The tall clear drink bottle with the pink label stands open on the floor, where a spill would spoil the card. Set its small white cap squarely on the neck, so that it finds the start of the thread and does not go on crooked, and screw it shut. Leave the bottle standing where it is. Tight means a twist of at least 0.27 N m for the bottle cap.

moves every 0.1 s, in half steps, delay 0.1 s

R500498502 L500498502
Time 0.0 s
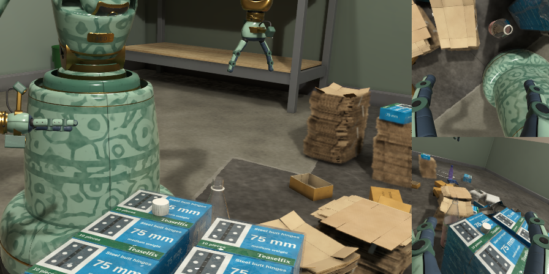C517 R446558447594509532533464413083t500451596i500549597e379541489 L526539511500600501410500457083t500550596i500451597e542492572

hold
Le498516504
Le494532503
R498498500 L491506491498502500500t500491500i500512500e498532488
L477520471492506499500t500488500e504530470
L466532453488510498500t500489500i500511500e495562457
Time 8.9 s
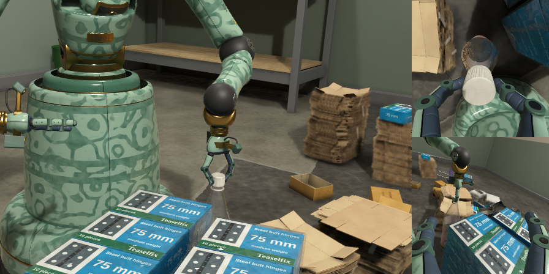C517 R446558447594509532533464413083t500451596i500549597e379541489 L512596491501600498416500446024t500516596i500482595e521536551

L498508504502566500500
L497510506500594500500
L497510506502606500500
L497510506502610500500e525480481
L499510506500610500500e524480483
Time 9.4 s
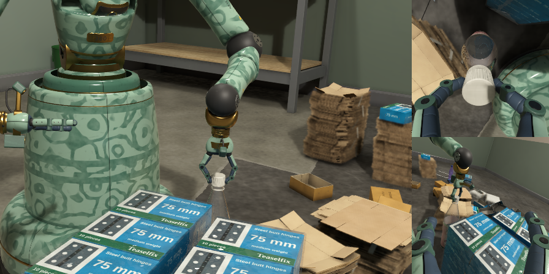C517 R446558447594509532533464413083t500451596i500549597e379541489 L511596491500600500402500517024t500516596i500482595e527531548

L499510506500610500500e518482484
L499512506500610498500t500495499i500510499e514484484
L499512506500610498500
L499510508502610500500
L501510508502610500500
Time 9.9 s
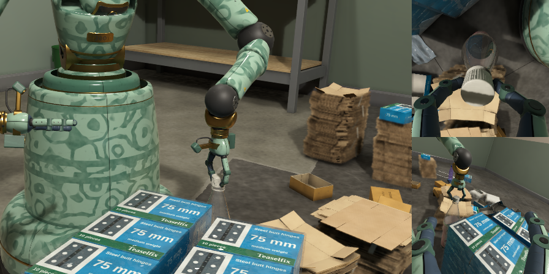C517 R446558447594509532533464413083t500451596i500549597e379541489 L511597491500600499464501593024t500515595i500481595e532526544

L501512506502610500500
L499512506502610498500
L501512506500610498500
L501510506500610500500
L499510504502610500500e509486479
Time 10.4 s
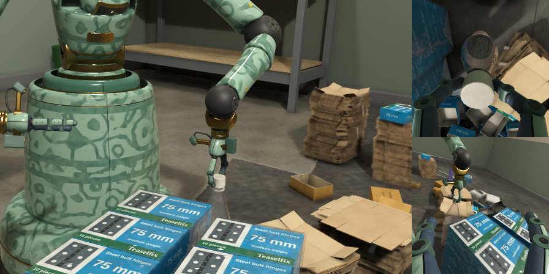C517 R446558447594509532533464413083t500451596i500549597e379541489 L511597492500600499561501579023t500515595i500481595e535522541

L499512504502610498500e507486475
L501512504502610498500
L501510504502606500500
L499510504500584500500
L499512504500558500500
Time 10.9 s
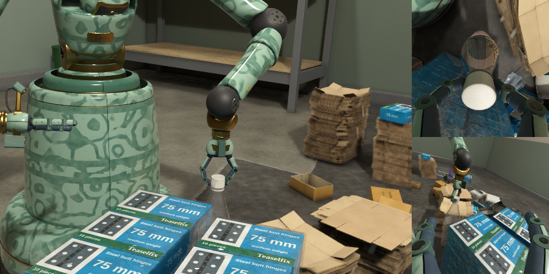C517 R446558447594509532533464413083t500451596i500549597e379541489 L512598492500600500600500492023t500516595i500482595e537518537

L499510504502530500500
L499510506502510500500
hold
hold
L498504504t500495500i500506500
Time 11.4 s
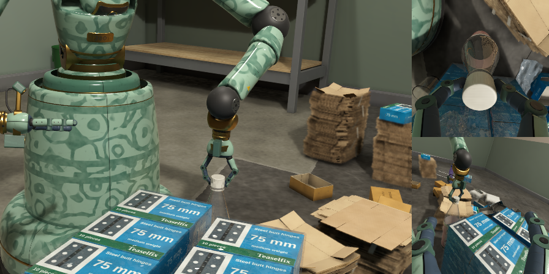C517 R446558447594509532533464413083t500451596i500549597e379541489 L512598492500600500596500473023t500517595i500483595e537518536

L498500504t500498500i500502500
L499500504t500501500i500499500
L500498502500498500500t500503500i500497500
L498492498500488500500t500505500i500496500
L497484492500474500500t500509501i500493501
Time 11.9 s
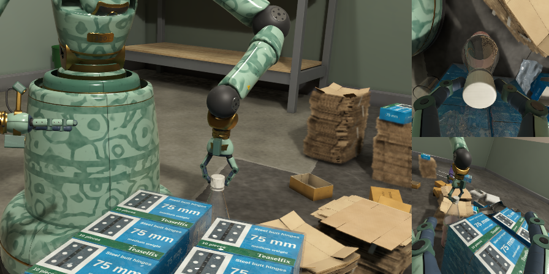C517 R446558447594509532533464413083t500451596i500549597e379541489 L512597492500600500597500475028t500519595i500481595e538517536

L497486494500450500500t500509501
L498494500500436500500t500505501i500495501
R500500502 L500498502500456500500
L500498500500484500500
hold
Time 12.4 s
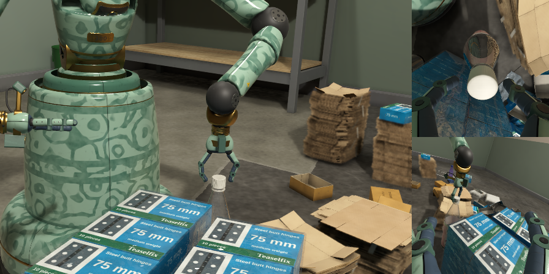C517 R446558447594509532533464413083t500451596i500549597e379541489 L512595491500600500599500514043t500528597i500474597e537518538

hold
L502502498t500495500i500505500
L504504497
Lt500495500i500505500
Lt500495500i500505500
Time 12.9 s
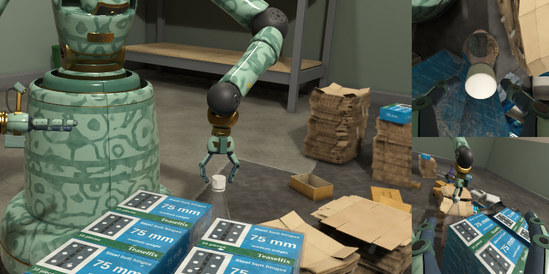C517 R446558447594509532533464413083t500451596i500549597e379541489 L512596490500600500599500514036t500524597i500477597e537519537

Lt500495500i500505500
Lt500494500i500505500
L500502502t500494500i500505500
L500504502t500498499i500502499
Lt500492497i500512496
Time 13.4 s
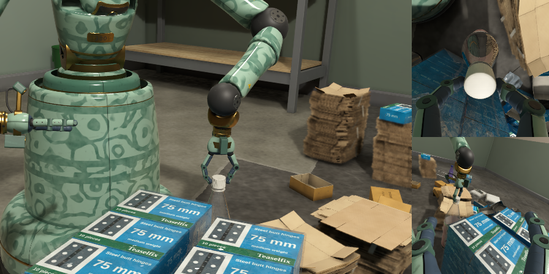C517 R446558447594509532533464413083t500451596i500549597e379541489 L512596490500600500599500514026t500518597i500481597e537519537

Lt500486494i500521492
Lt500483493i500525489
Li500524490
Lt500481492i500528487
L500506502500506500500t500483493i500524489
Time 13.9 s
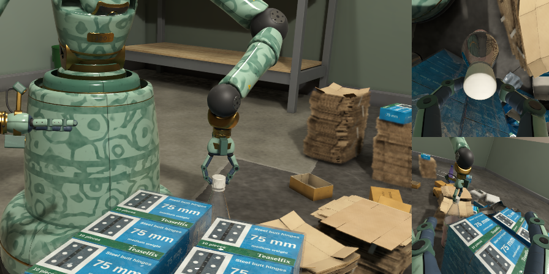C517 R446558447594509532533464413083t500451596i500549597e379541489 L512596490500600500599500514023t500517596i500483596e537519537

L499514504500512500500t500489497i500516495
L498518504500524500500t500486495i500520492
L497522506500538500500t500484494i500524490
L497522506500562500500t500481492i500527488
L497520506502586500500t500480491i500529486
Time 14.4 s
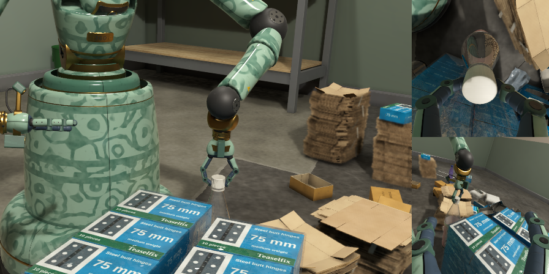C517 R446558447594509532533464413083t500451596i500549597e379541489 L512598490500600499600500490023t500516595i500483595e536519536

L499518508502602498500t500477489i500531484e501492476
L499518508500606500500i500532483e503490476
L499518506502590500500
L499516506502570500500
L501516506500550500500
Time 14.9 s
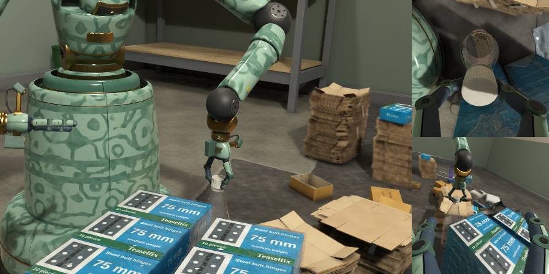C517 R446558447594509532533464413083t500451596i500549597e379541489 L511598490500600500558500418022t500515594i500482594e538515531

L501516504500534500500
L499516504500518498500
L499516504
hold
hold
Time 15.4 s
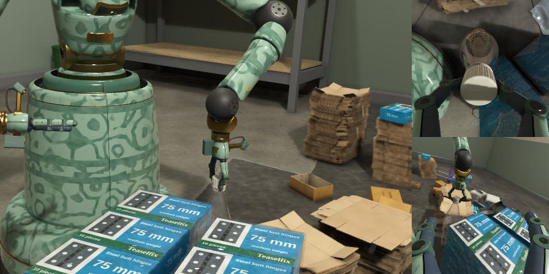C517 R446558447594509532533464413083t500451596i500549597e379541489 L512598490501600500540499408022t500515594i500482594e538515531

L499516504502508500500t500476488i500535481
L499516506502516500500i500535480
L499516506500526500500
L499518506500536500500
L499518506500540500500
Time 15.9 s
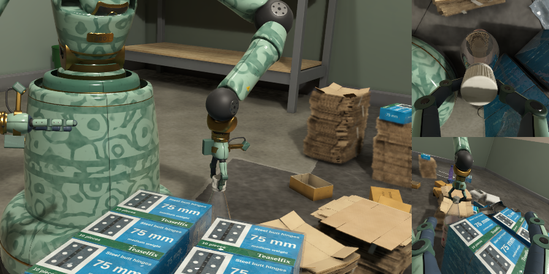C517 R446558447594509532533464413083t500451596i500549597e379541489 L512598490500600500527500404022t500515594i500482594e538514530

L497518506500538500500
L497518508502524500500
L499518508502510500500
hold
hold
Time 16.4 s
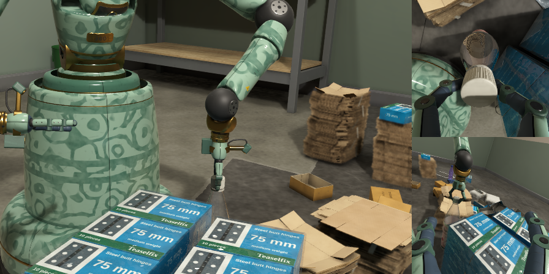C517 R446558447594509532533464413083t500451596i500549597e379541489 L511598490500600500506500400022t500515594i500482594e538513529

L501506506t500487495i500520493
L501496506t500499500i500501501
L501498504t500502500i500499500
L499498504t500504500i500497500
L500490502t500511501i500491501
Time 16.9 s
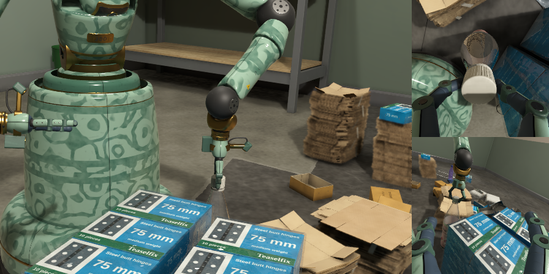C517 R446558447594509532533464413083t500451596i500549597e379541489 L511597491500600500506500400027t500518594i500480594e539513529

L500478502t500526501i500476502
L500462502498500500500t500523501i500479502
L499448504496500498500t500514500
L500436514487500492500t500504500
L503428523475500487500
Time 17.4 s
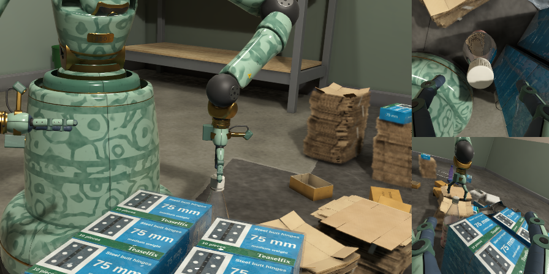C517 R446558447594509532533464413083t500451596i500549597e379541489 L511588492502600498505498400073t500543596i500458597e543507535

L504428531472500484500
L506434535474500485500
L504442535475500487500
L502450531479500487500
L502470518487500492500
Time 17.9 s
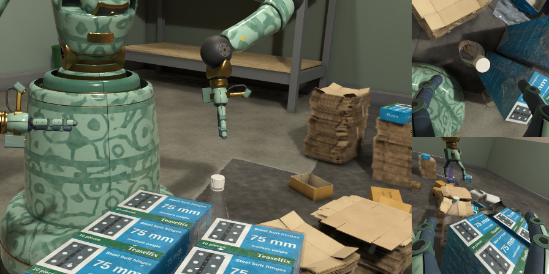C517 R446558447594509532533464413083t500451596i500549597e379541489 L513570500515595474503473404075t500543596i500458597e546499551

hold
hold
hold
hold
hold
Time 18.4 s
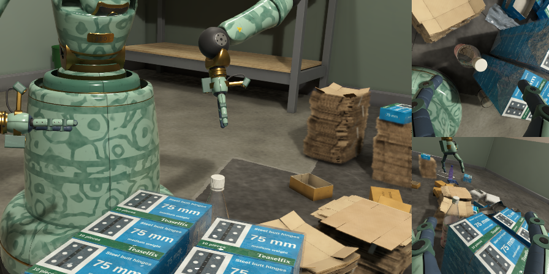C517 R446558447594509532533464413083t500451596i500549597e379541489 L513568501517594470503469405075t500543596i500458597e546498552

L500500502
hold
hold
hold
hold
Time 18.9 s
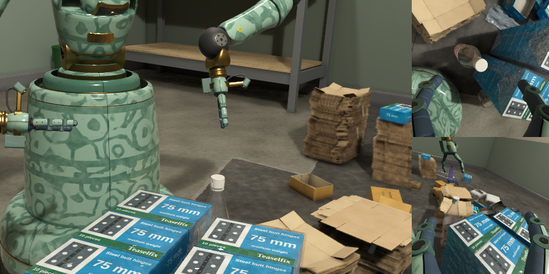C517 R446558447594509532533464413083t500450596i500549597e379541489 L513568501517594470503469405075t500543596i500458597e546498553

done
